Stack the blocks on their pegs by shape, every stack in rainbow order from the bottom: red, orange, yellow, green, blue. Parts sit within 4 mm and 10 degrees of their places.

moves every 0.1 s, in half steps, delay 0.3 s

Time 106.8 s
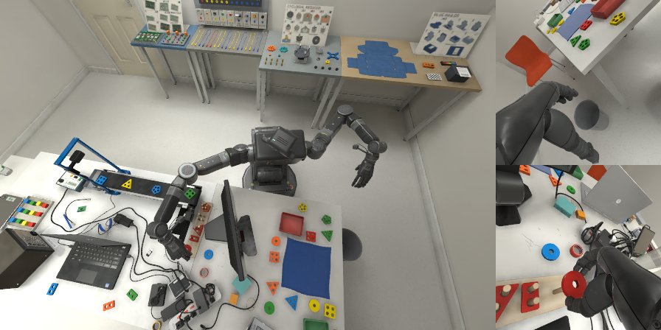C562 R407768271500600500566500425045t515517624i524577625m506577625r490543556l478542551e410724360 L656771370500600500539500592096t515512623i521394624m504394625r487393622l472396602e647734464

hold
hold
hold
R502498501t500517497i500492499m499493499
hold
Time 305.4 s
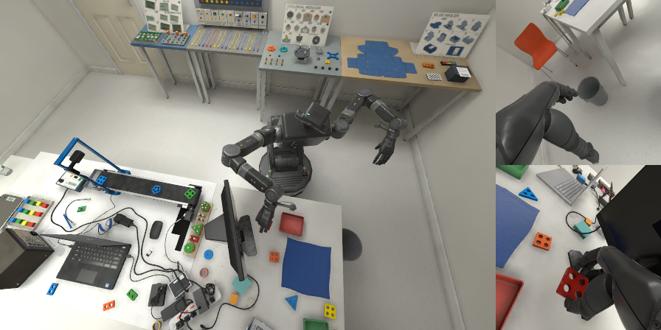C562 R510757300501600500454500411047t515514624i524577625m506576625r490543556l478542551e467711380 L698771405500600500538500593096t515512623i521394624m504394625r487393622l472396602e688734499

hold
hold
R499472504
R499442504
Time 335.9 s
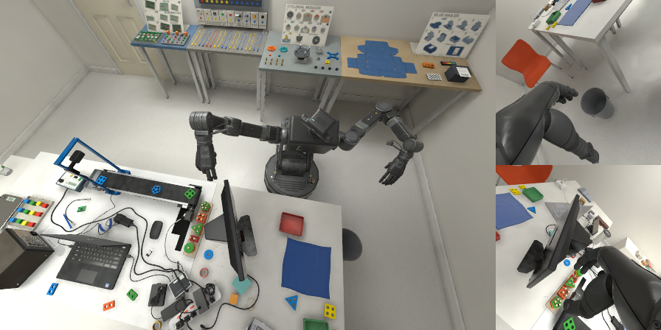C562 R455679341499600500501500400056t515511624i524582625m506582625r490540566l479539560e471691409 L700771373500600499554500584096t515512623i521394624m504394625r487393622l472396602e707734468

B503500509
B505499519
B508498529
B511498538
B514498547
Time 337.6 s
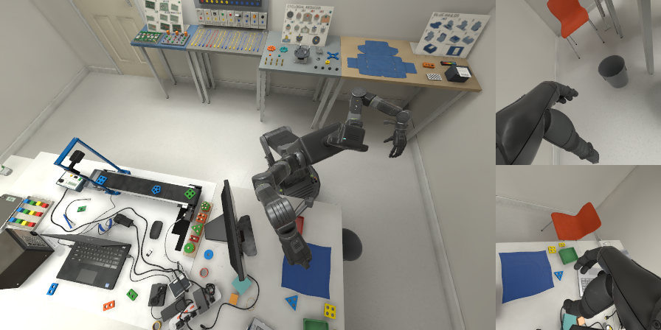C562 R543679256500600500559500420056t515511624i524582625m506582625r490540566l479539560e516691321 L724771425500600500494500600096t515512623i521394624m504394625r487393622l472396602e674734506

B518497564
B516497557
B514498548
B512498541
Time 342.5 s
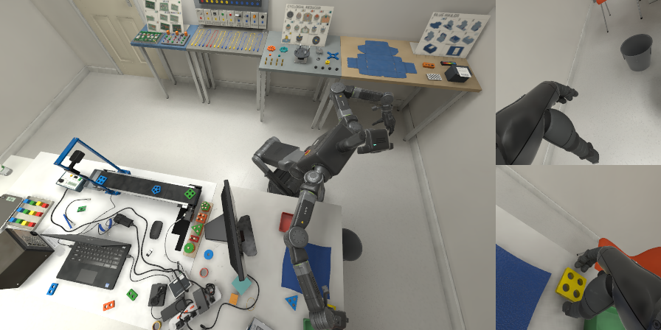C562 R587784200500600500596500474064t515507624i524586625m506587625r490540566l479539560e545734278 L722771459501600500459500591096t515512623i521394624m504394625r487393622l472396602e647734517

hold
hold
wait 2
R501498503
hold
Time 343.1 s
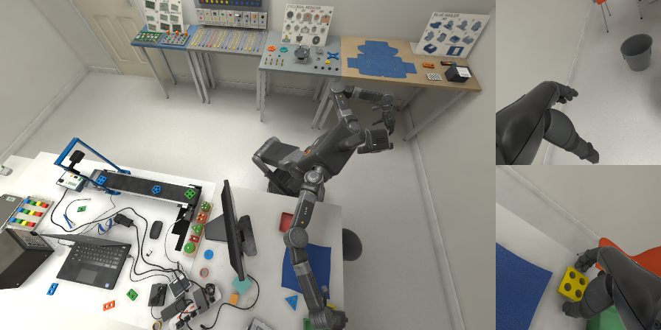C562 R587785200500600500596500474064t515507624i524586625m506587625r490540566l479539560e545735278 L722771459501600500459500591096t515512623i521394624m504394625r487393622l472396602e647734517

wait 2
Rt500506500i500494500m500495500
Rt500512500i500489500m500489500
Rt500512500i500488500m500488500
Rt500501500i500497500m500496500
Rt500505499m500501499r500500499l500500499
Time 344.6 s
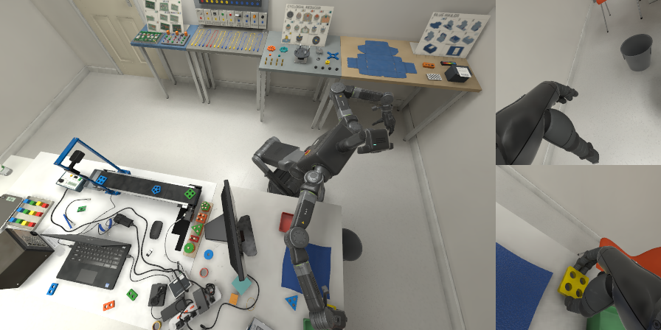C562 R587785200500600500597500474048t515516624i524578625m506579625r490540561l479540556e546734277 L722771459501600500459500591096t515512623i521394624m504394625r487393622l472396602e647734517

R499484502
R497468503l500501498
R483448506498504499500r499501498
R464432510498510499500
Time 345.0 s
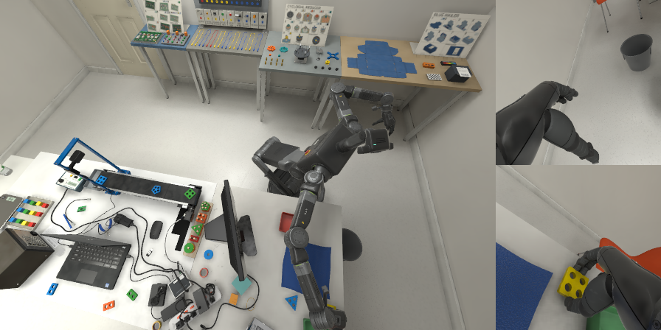C562 R587784200500600500597500474048t515515624i524578625m507578625r490541558l479540553e546734277 L722771459501600500459500591096t515512623i521394624m504394625r487393622l472396602e647734517

R446424514500516500500
R437424514502520501500r500502499l500501499
R434430516502520501500
R441438514500516500500
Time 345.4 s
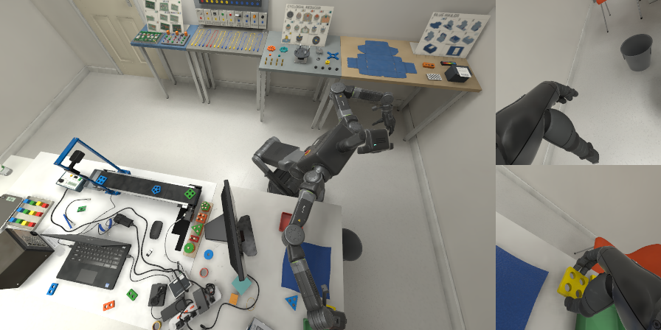C562 R580772202500600499595500468048t515515624i524578625m507578625r490542556l478541552e540733281 L722771459501600500459500591096t515512623i521394624m504394625r487393622l472396602e647734517

R455454511500512500500
R467466509
R483482504501502503500
R495492502
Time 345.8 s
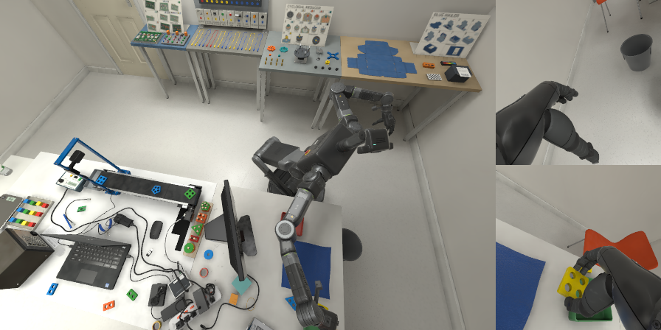C562 R567758204501600500590499456047t515515624i524578625m507578625r490543555l478542551e534734284 L722771459501600500459500591096t515512623i521394624m504394625r487393622l472396602e647734517

hold
hold
hold
hold
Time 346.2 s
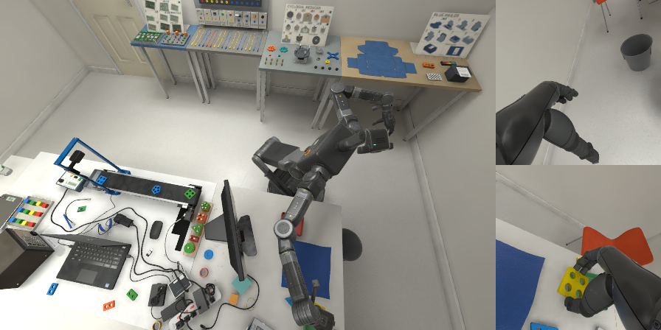C562 R565757205500600500589500455047t515515624i524578625m507578625r490543555l478542551e534734284 L722771459501600500459500591096t515512623i521394624m504394625r487393622l472396602e647734517

B501503498
B502511490
B504522478
B507534466
B510545457
B512553450
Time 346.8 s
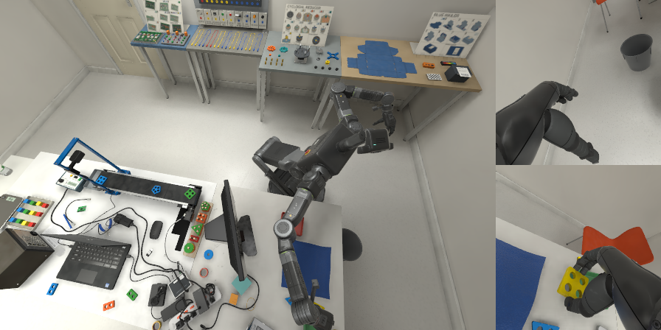C562 R563758207500600501588501453047t515515624i524578625m507578625r490543555l478542551e534734289 L724770458501600500461500592096t515512623i521394624m504394625r487393622l472396602e654734518

B514559444
B515562439
B516563438
B515562439
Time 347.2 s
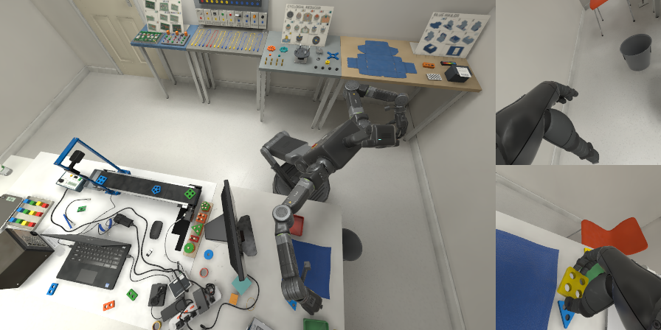C562 R553757226500600500582500442047t515515624i524578625m507578625r490543555l478542551e535734312 L747771453501600500474501597096t515512623i521394624m504394625r487393622l472396602e688735521

B514558444
B513553449
B510545456
B507535466
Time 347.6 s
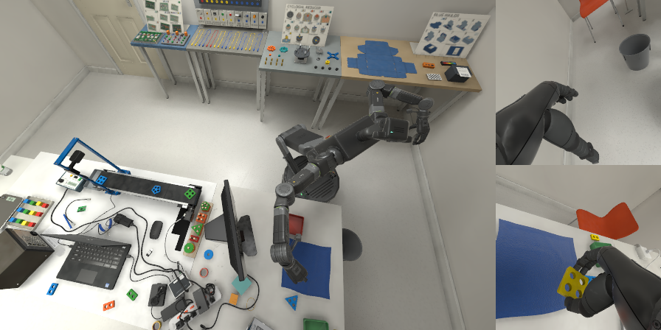C562 R544757252500600500570500428047t515515624i524578625m507578625r490543555l478542551e541734340 L775771440500600500492500600096t515512623i521394624m504394625r487393622l472396602e728734518

B505523477
B503511489
B500504492
B497503485
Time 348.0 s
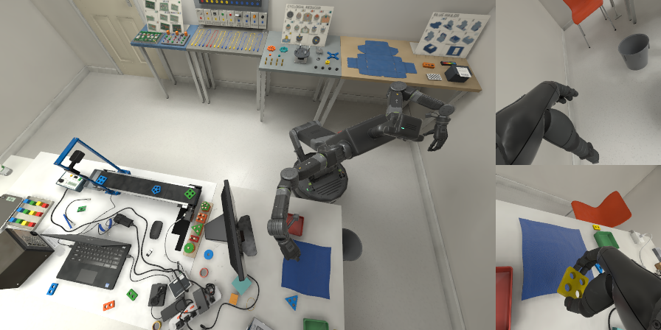C562 R541756270500600500560500420047t515515624i524578625m507578625r490543555l478542551e547734356 L793771429500600500504500600096t515512623i521394624m504394625r487393622l472396602e752734513

B494505470
B492509456
B491512444
B490514435
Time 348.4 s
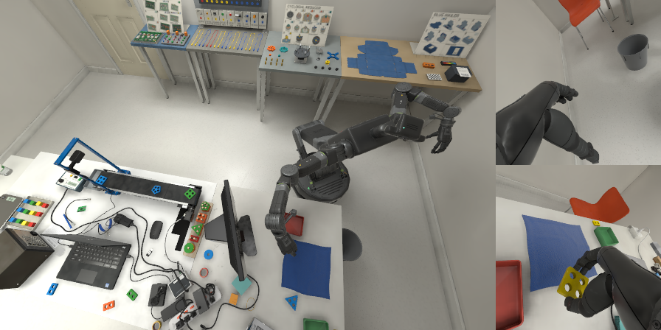C562 R534758276500600501557501418047t515515624i524578625m507578625r490543555l478542551e545733363 L794771424501600500508500600096t515512623i521394624m504394625r487393622l472396602e757734510

B489515430
B489515428
B489515428
B489515430
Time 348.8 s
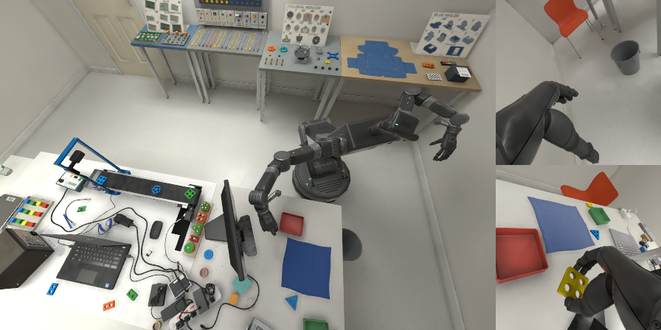C562 R512757307500600500542500409047t515515624i524578625m507578625r490543555l478542551e536734392 L793771407500600499526500597096t515512623i521394624m504394625r487393622l472396602e773734497

B490513439
B492511449
B494508462
B496505475
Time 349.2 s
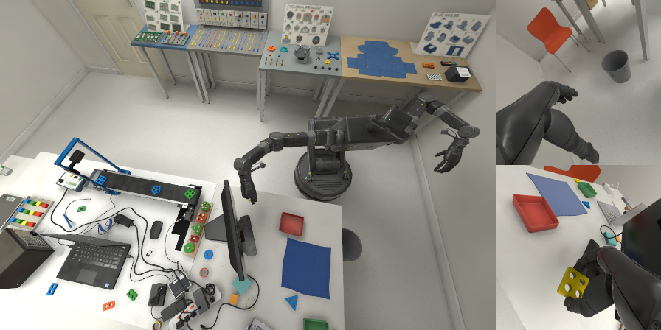C562 R490757353500600500520500402047t515515624i524578625m507578625r490543555l478542551e533734426 L786771385500600499547500588096t515512623i521394624m504394625r487393622l472396602e786734479

B499501489
B504495497
B511488496
B519479491
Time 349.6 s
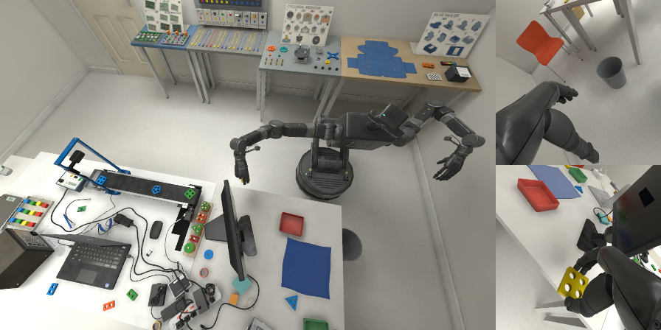C562 R485757369500600500512500401047t515515624i524578625m507578625r490543555l478542551e534734439 L783771378500600499554500584096t515512623i521394624m504394625r487393622l472396602e790734472

B525471487
B532463485
B536458483
B540453480
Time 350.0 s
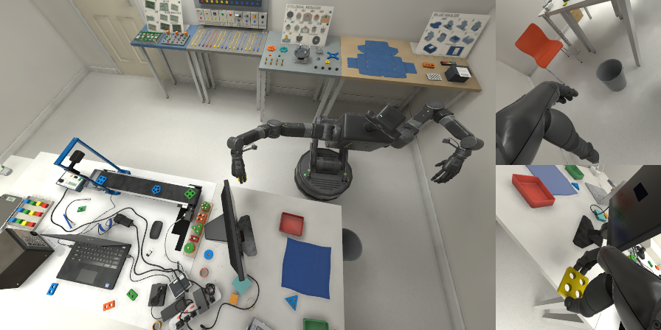C562 R477756368500600500510500400047t515515624i524578625m507578625r490543555l478542551e525733436 L775771371500600499556501583096t515512623i521394624m504394625r487393622l472396602e782734463

B542451479
B543450479
B542451479
B540453480
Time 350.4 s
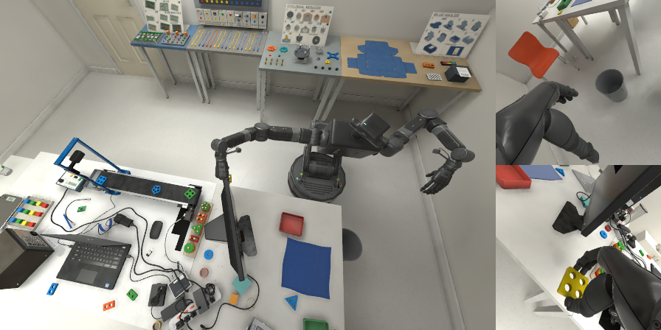C562 R451757366500600500504500400047t515515624i524578625m507578625r490543555l478542551e502734431 L749771352500600499560501580096t515512623i521394624m504394625r487393622l472396602e760734443

B537457481
B533462484
B527468486
B521476490
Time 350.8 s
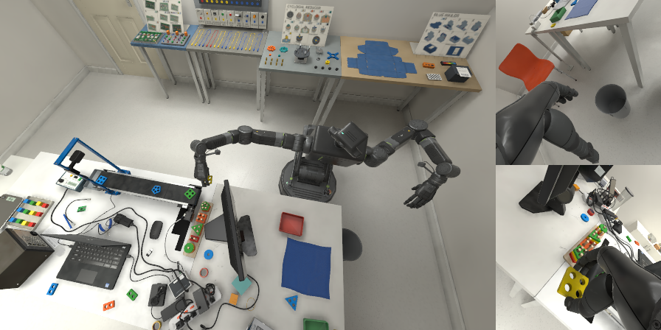C562 R422757365500600500498500400047t515515624i524578625m507578625r490543555l478542551e478734427 L719771333500600500565500576096t515512623i521394624m504394625r487393622l472396602e736734424

B514485493
B506494497
hold
hold
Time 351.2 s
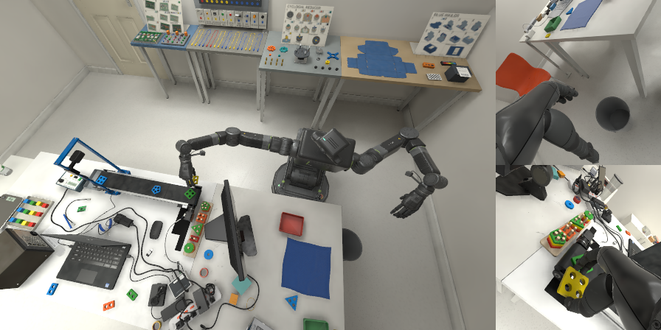C562 R405758365500600500494501400047t515515624i524578625m507578625r490543555l478542551e465734426 L700771322500600500568500573096t515512623i521394624m504394625r487393622l472396602e723734414

hold
Rt502517497i500492499m499493498
hold
hold
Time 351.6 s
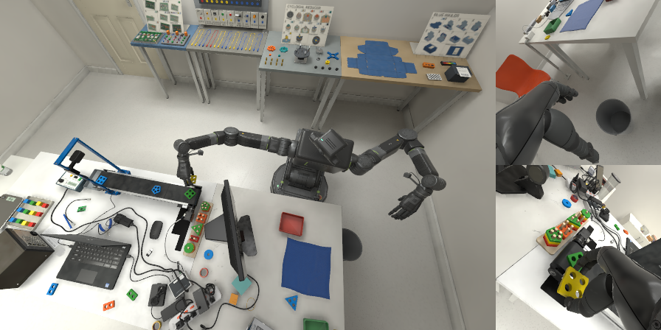C562 R405756366500600500494500400047t515515624i524578625m507578625r490543555l478542551e465733426 L700771322500600499568501573096t515512623i521394624m504394625r487393622l472396602e723734413

hold
R509496476500502500500
R515496448500504500500
R524498421499506502500
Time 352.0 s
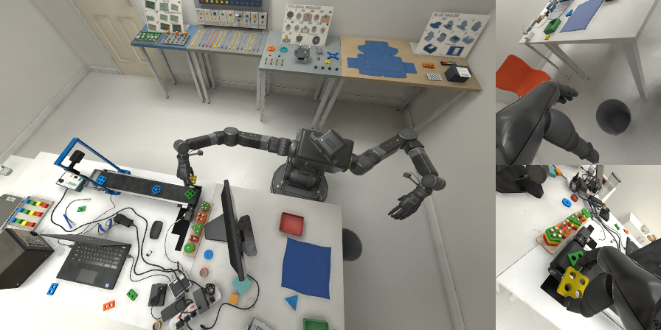C562 R404757366500600500494500400047t516516624i525578625m506578625r490543555l478542551e465734425 L699771322500600499568500573096t515512623i521394624m504394625r487393622l472396602e723734413

R530502404499510502500
R531508396500512500500
R531514396498514499500
R531520396497514501500
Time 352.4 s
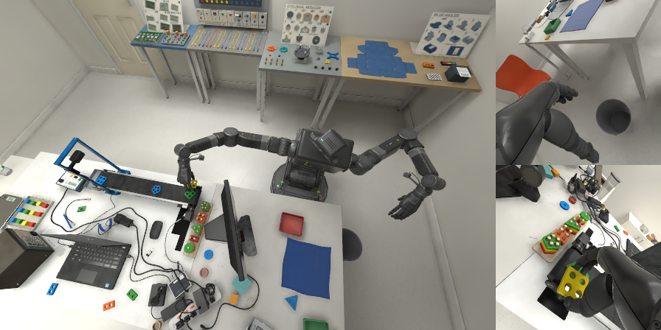C562 R408757353500600500490500400047t516516624i525578625m506578625r490543555l478542551e464731421 L699771322500600499568500573096t515512623i521394624m504394625r487393622l472396602e723734413

R531524401499512502500
R529528408500512500500
R525528417498510499500
R518524436497506501500
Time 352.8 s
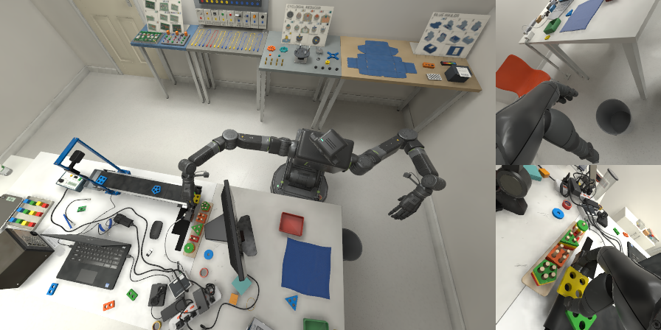C562 R414761331500600500481500402047t516516624i525578625m506578625r490543555l478542551e464726412 L699771322500600499568500573096t515512623i521394624m504394625r487393622l472396602e723734413

R512516457497504501500
R508508479
hold
hold
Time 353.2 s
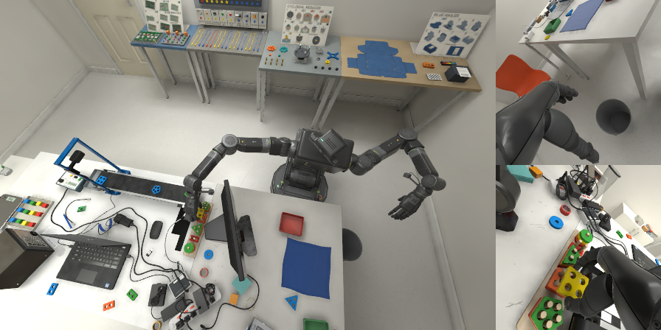C562 R419767315500600501475500403047t516516624i525578625m506578625r490543555l478542551e465724402 L699771322500600500568500573096t515512623i521394624m504394625r487393622l472396602e723734413

hold
hold
Rt500516497
R499494502
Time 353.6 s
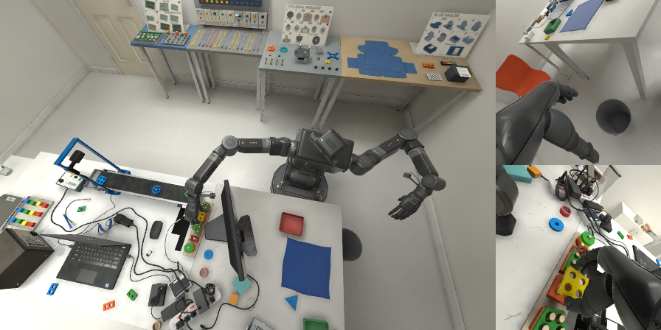C562 R419768313500600500474500403047t516516624i525578625m506578625r490543555l478542551e465724402 L699771322500600499568500573096t515512623i521394624m504394625r487393622l472396602e723734413

hold
hold
hold
R502498501
R502500501
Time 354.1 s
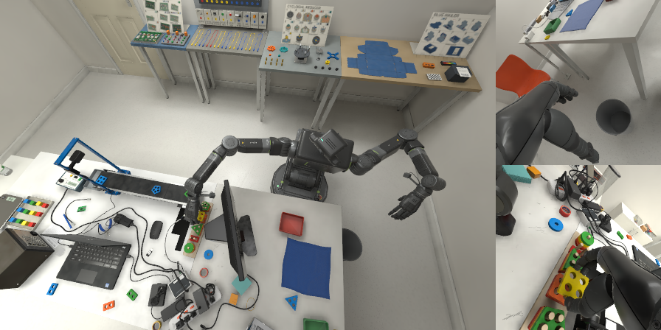C562 R419768313500600500474500403047t515516624i525578625m506578625r490543555l478542551e465724402 L699771322500600499568500573096t515512623i521394624m504394625r487393622l472396602e723734413

R502504501502500501500
R502506501
R502506501500500500500
R501508503
R501508503
R502508501
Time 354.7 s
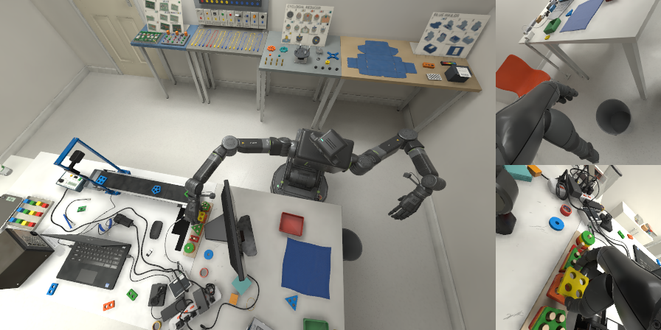C562 R419769313500600501474500403047t515516624i525578625m506578625r490543555l478542551e465725402 L699771322500600499568500573096t515512623i521394624m504394625r487393622l472396602e723734413

R502506501
R499506502
R499504502
R502502501
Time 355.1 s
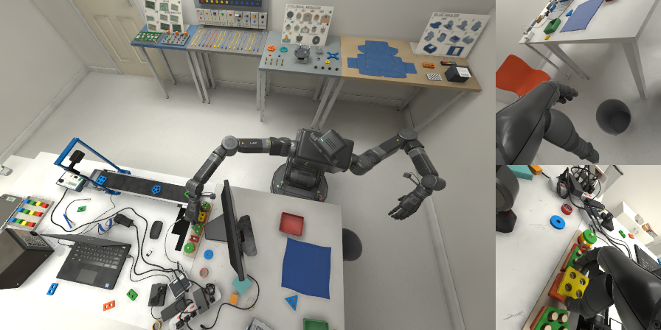C562 R419771313500600500474500403047t515516624i525578625m506578625r490543555l478542551e465725402 L699771322500600499568500573096t515512623i521394624m504394625r487393622l472396602e723734413

hold
hold
hold
Rt501508499i499496499m500496499
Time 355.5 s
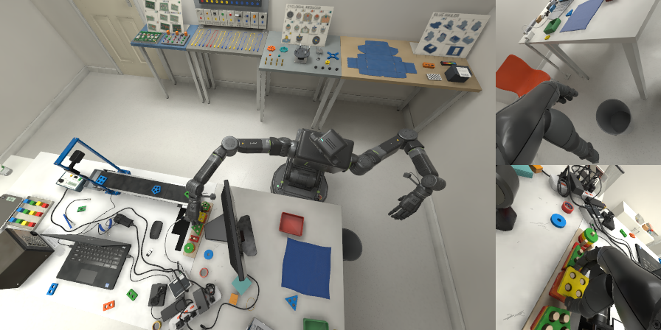C562 R419773313500600500474500403047t515516624i525578625m506578625r490543555l478542551e464726402 L699771322500600499568500573096t515512623i521394624m504394625r487393622l472396602e723734413

Rt499500500i500499500m500499500
Rt500499500i500501500m500501500
Rt500499500i500502500m500502500
Rt500499500i500503500m500503500
Rt500498500i500503500m500503500
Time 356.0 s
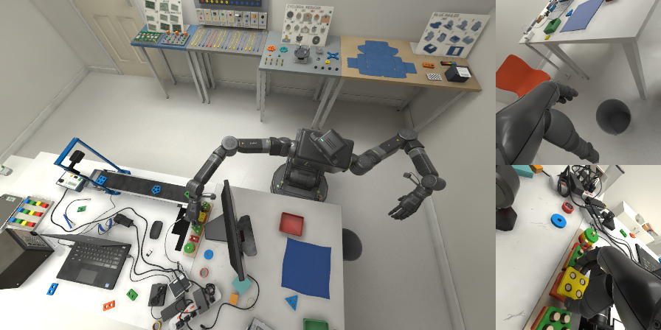C562 R419773313500600500474500403050t515513624i524579625m506579625r490543555l478542551e464726402 L699771322500600499568500573096t515512623i521394624m504394625r487393622l472396602e723734413

R501496503
R501494503r500499502l500499501
R500484500r500498506l501498505
R499470504500502500500i499500500r500498504l500498504
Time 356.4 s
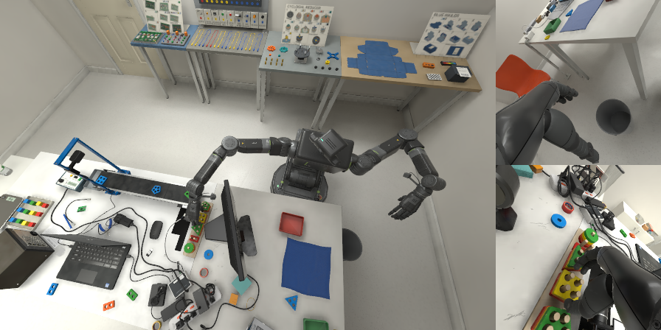C562 R419773313500600500474500403055t515512624i524582625m506582625r490543555l478542551e464726402 L699771322500600499568500573096t515512623i521394624m504394625r487393622l472396602e723734413

R489456524500508500500r500499506l500500504e500498517
R477448549500516500500r500499505l501499504
R466450566500526500500r500499505l501499504
R464454572500532500500r500500502
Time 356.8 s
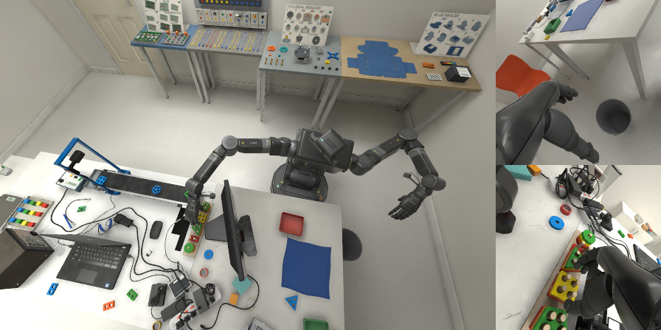C562 R418767315500600500472500404056t515511624i524582625m506583625r490541561l478540555e465725404 L699771322500600500568500573096t515512623i521394624m504394625r487393622l472396602e723734413

R464464572500534500500r500500501
R463470574500534500500
R462478571502530501500
R466484568502526501500
